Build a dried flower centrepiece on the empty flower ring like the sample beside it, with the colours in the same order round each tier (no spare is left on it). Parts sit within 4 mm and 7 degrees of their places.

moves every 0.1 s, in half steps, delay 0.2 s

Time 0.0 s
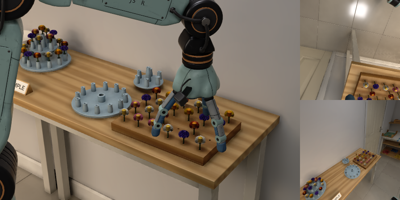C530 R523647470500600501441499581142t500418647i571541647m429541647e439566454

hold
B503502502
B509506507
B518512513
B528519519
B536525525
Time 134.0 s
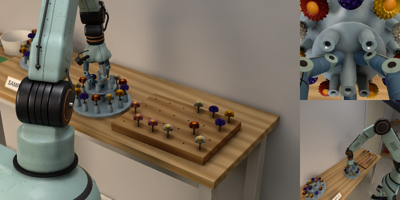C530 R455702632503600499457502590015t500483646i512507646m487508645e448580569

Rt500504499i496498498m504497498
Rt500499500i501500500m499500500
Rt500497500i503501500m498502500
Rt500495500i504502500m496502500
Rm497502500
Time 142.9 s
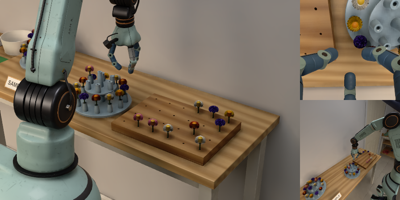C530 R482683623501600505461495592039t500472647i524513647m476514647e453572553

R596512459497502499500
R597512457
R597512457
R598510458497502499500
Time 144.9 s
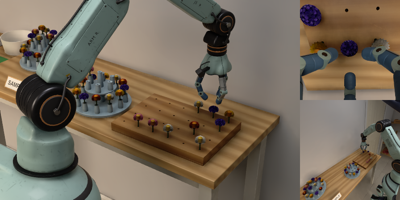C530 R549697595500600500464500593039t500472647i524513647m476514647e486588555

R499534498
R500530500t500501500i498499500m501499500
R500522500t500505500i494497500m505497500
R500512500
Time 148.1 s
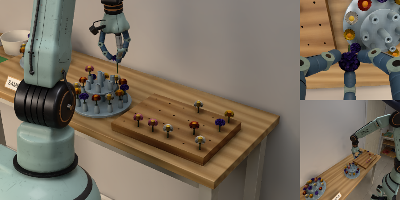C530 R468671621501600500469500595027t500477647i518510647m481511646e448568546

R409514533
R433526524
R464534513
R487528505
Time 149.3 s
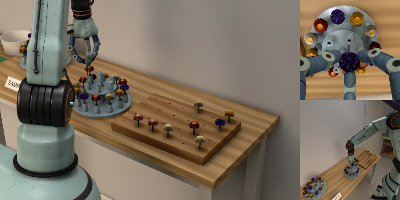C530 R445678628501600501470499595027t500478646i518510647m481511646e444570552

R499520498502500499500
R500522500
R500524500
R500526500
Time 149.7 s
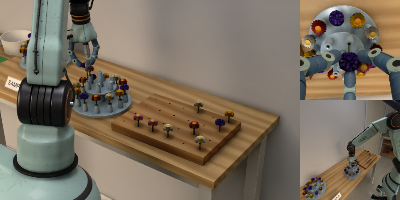C530 R445682627502600503470497595027t500478646i518510647m481511646e444570552

R500526500
R500526500i495496498m504497499
R500520500t500502499i498498499m502499499
R500510500t500499500i500501500m500500499
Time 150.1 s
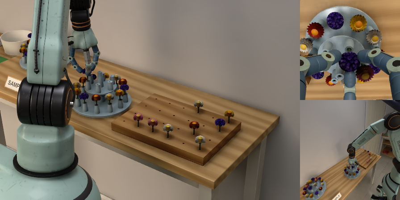C530 R445688627502600503470498595027t500478646i518510647m481511646e444572555

R500504500t500498500i502501500m498501500
Rt500497500i503502500m497502500
Rt500497500
Rt500498500i503502500m499501500
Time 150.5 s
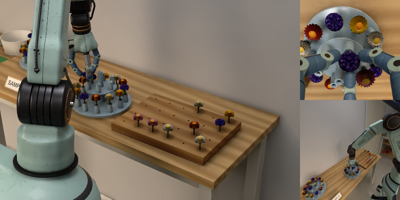C530 R445690627502600503470497595031t500476647i520511647m479512646e444572557

hold
R500494500
R500476500m499500500
R504462495t500498500i501501500m498501500
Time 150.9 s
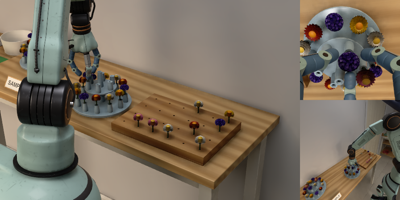C530 R445690627502600503470498595036t500474647i523513647m478513646e444572557

R520458479
R543464462498498501500t500499500
R563482441498496501500
R574502431498496501500
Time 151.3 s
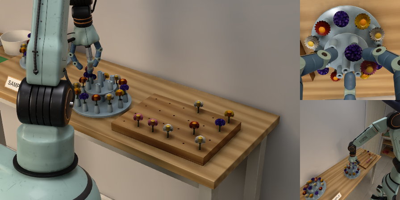C530 R448682624502600503469497595039t500472647i524514647m476514646e444570552

R578512426498494501500
R580514425497494499500
R581516424497494499500
R580516425497494499500
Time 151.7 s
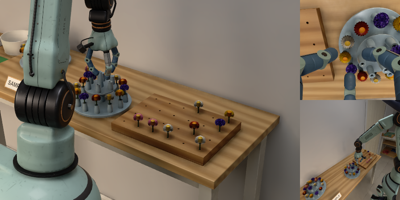C530 R464682610501600503466497594040t500472647i524514647m476514646e446567542

R581516427497496499500
R579516428497496499500
R580516425497494499500
R580514425497494499500
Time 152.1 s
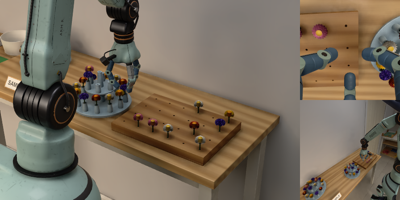C530 R482686594500600502462498593040t500472647i524514647m476514646e448566536

R581516424497494499500
R579518428
R576520432497496499500
R567524439497494499500
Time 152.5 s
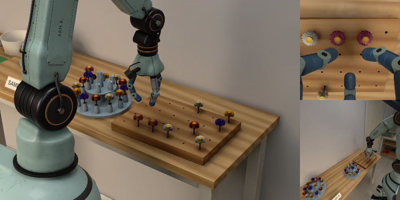C530 R499689578499600501458498591040t500472647i524514647m476514646e451566535

R545530458
R525530479
R509518492
hold
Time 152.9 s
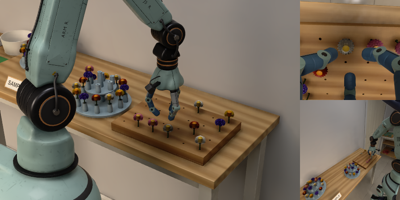C530 R512694567499600501456499590040t500472647i524514647m476514646e459568537

R500500500499500498500
hold
hold
R501510502
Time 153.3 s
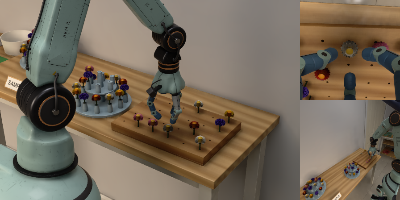C530 R512696566500600500456500590040t500472647i524514647m476514646e460569538

R501520502
R501528502
R500532500
R500532500
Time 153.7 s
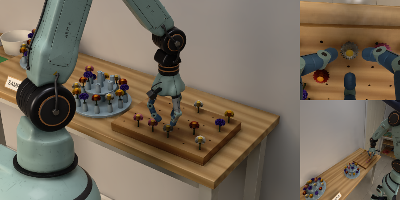C530 R512699567500600500456500590040t500472647i524514647m476514646e462570539

R500526500t500505500i495497499m504498500
R500518500
R500510500t500505500i495497500m504498500
Rt500505500i496497500m504498500
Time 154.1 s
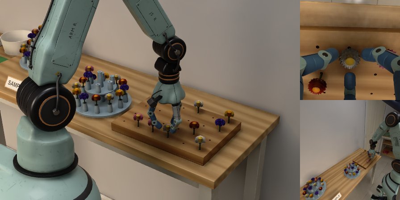C530 R513705567500600500456500590035t500475647i522513647m477513646e466572542

Rt500499500i501500500m504498500
Rm504498500
Rt500503499i497498499m501499500
R500498500t500507498i492496497m504497498
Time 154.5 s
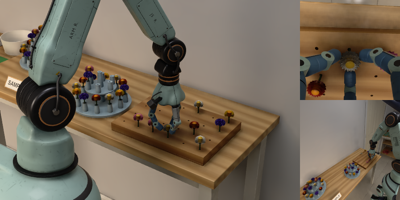C530 R513706567500600500456500590030t500476647i520512647m481511647e467572542

R500484500t500507498m505497497
R500466500i493495497
R497444502
R492426507
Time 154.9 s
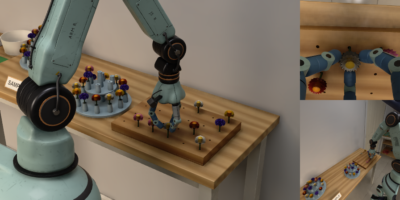C530 R513703567500600500456500590028t500478647i519512647m482510646e466572542

R476416523500498500500m505498498
R460418539500494500500
R444432555498494501500
R433448565498496501500
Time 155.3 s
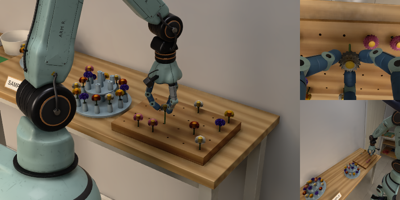C530 R509687570501600500455500589027t500478647i519512647m482510646e455567536

R427464574501496502500
R423476575501494502500
R421486576501494502500
R421492579501496502500
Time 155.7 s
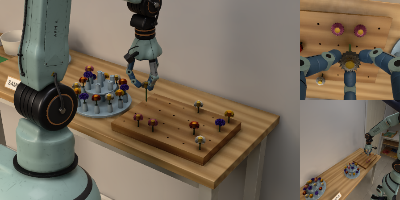C530 R494677584501600500451501587027t500478647i519512647m482510646e446565531

R421494579501496502500
R421494579501496502500
R422496578501494502500
R421496579
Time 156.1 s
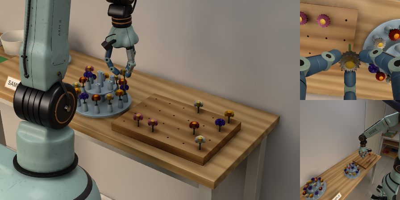C530 R476674600501600499448501586027t500478647i519512647m482510646e445565533

R424500577504496503500
R431508569501496502500
R451520548501496502500
R475528528
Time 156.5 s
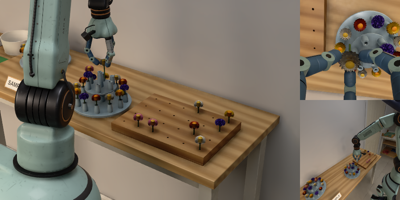C530 R459673616501600500446501584027t500478647i519512647m482510646e446567541

R490520510
hold
hold
hold
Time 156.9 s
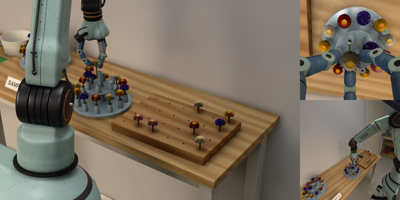C530 R454678621500600500444501583027t500478647i519512647m482510646e446569548

R501504497505500497500
R500510496510500494500m505499498
R497514495510500494500
R498518497
